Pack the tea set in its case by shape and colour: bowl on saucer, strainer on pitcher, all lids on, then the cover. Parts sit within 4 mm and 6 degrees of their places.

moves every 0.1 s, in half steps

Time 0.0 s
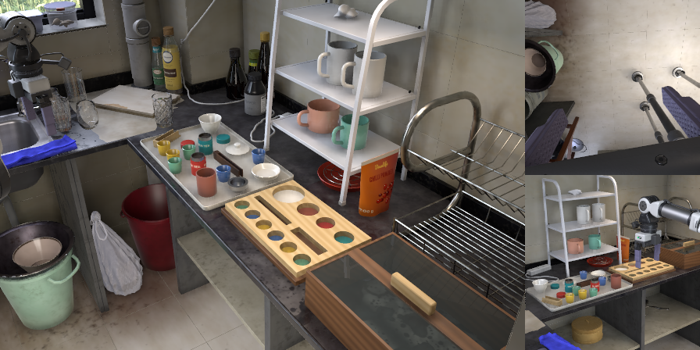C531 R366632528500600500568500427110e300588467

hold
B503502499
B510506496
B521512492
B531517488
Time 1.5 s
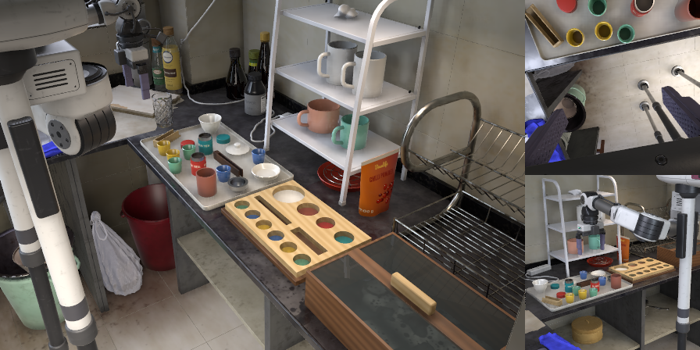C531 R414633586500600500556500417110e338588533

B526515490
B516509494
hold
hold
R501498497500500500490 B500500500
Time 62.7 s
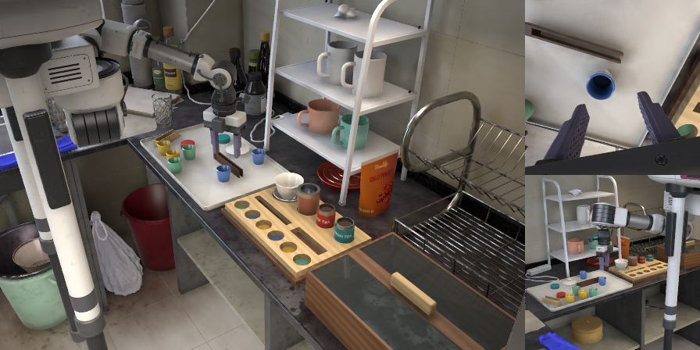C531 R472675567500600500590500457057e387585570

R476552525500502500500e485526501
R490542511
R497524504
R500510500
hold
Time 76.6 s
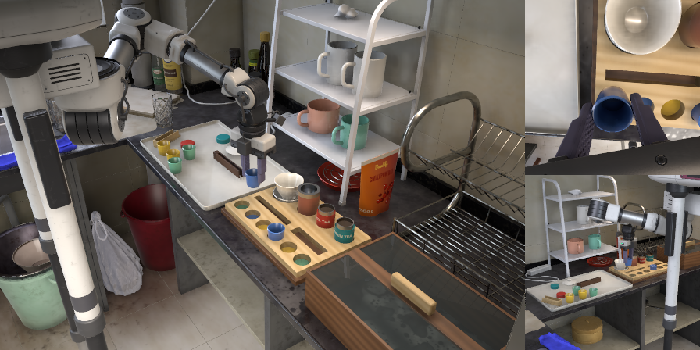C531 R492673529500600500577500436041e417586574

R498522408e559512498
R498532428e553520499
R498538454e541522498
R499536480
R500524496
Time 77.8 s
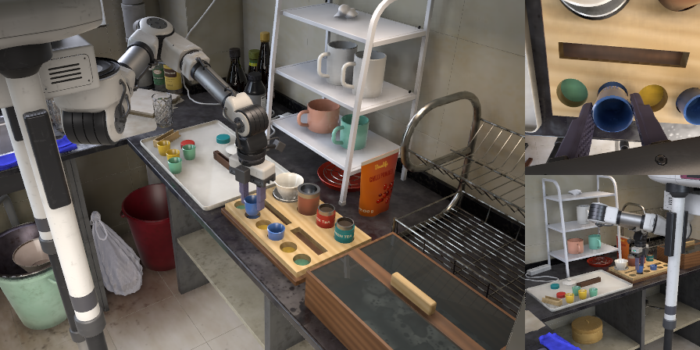C531 R492683516500600500577500436041e430592574

R501510502
R500510500
R500510500
R500510500
R500510500
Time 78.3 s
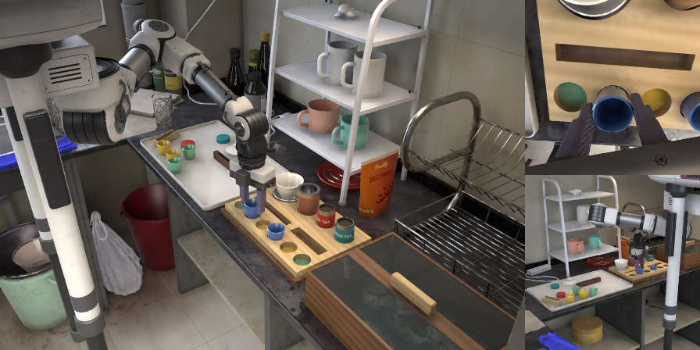C531 R492686516500600500577500436041e430594574

R500510500
R500510500
R500508500
R500508500
R500508500
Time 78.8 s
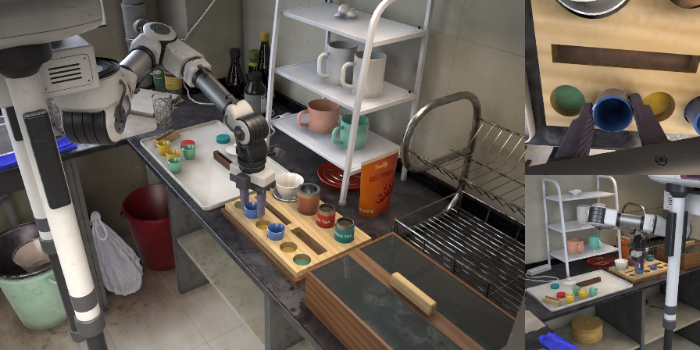C531 R492688516500600500577500436041e431595574

hold
hold
R500502500501500502515
hold
hold
R500500500
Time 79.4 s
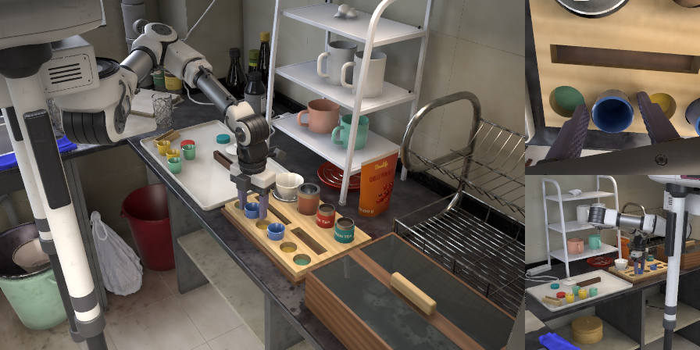C531 R492689516499600500577501436056e432596574

hold
R500498500
R498494501
R498478501e493480499
R494460505e479468501
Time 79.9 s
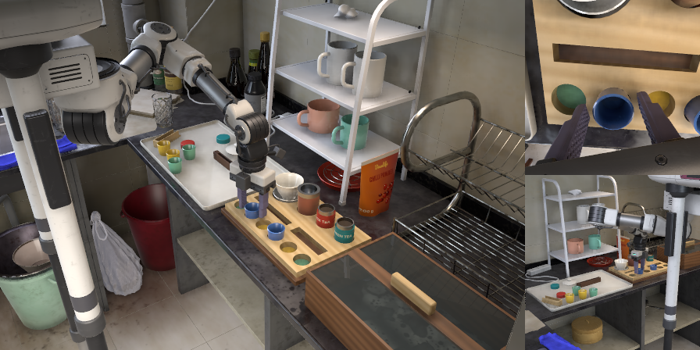C531 R492687516499600500577501436056e431594574

R476444525500498500500e445458502
R456438548500496500500e410452501
R438450565500494500500e384460498
R430466576500494500500e370468492
R426484582498492501500e370478483
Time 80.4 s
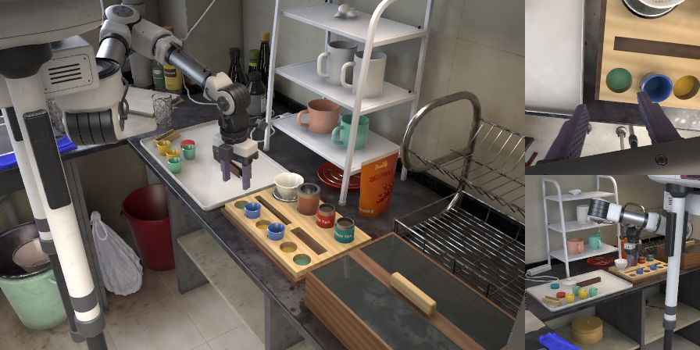C531 R480673530500600500579500439056e406583573

R425492583498492501500e374486474
R423498584500492500500e384492467
R423500584500492500500e392492461
R424500586500492500500e401496457
R426500585501492502500e412496456
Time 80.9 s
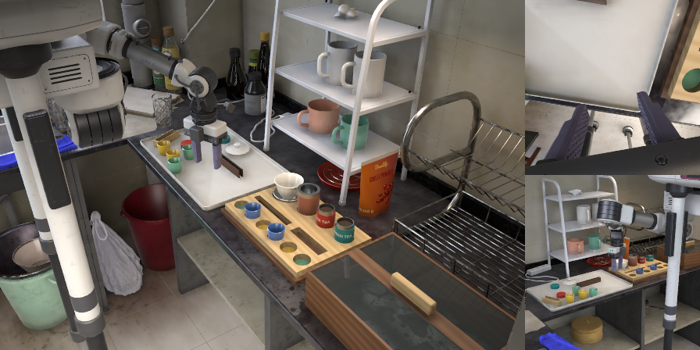C531 R459672552500600499584499445056e375581564

R425502583501492502500e421498456
R425504583500492500500e433500457
R426508585502492499500e441506460
R428516581502492499500e453514467
R437528568500494500500e467518478
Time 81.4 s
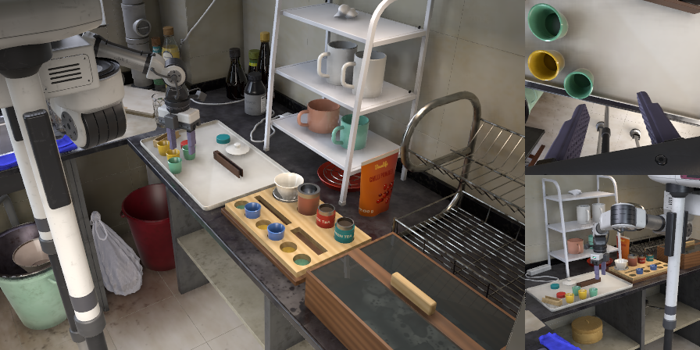C531 R440674575501600499587499451056e357583553

R452536552501496502500
R475538530
R492534511
R499520503
hold
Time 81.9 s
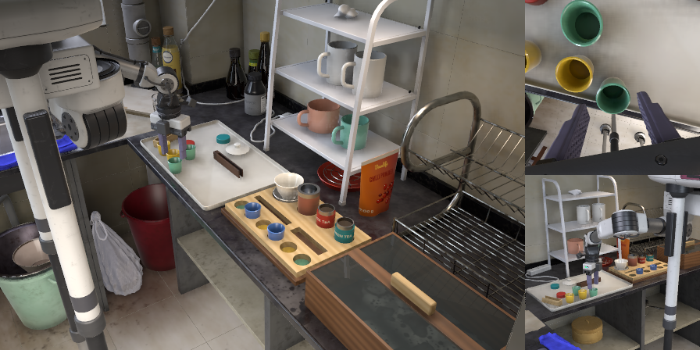C531 R433683582500600500588500453056e355588553

hold
R501514497
R501526497
R502532499
R500532500
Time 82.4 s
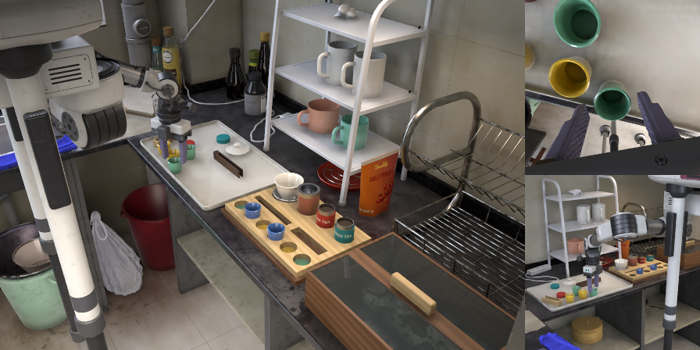C531 R433687582500600500588500453056e355591554

R500526500
R500518500
hold
R500502500
hold
hold
